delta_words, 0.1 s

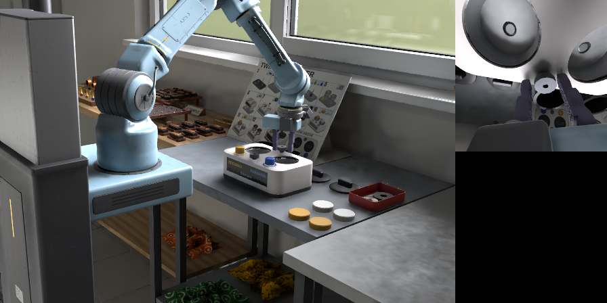R 182 460 1552, 0 100 1, -90 0 43, 34. Base. Camera 556, 1 29 96, 100 -2 0

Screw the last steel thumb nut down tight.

R right 1 away 8 ccw 30
